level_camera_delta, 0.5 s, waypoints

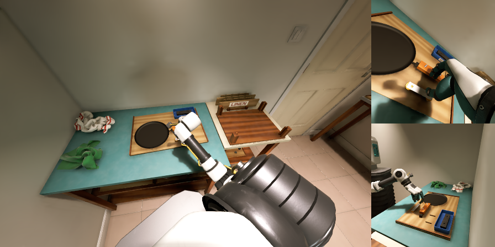R -16 606 497, -4 100 3, -22 -4 98, 32, tips 15 24 124, 24 71 126, 7 71 125, -10 40 66, -22 39 59. Base. Head -38 47. Camera 1493, 1 74 67, 100 -1 0

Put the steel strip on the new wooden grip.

R503526482497500495501t500499500i500500500m500500500r500500500l500500500 B500500500 E501500
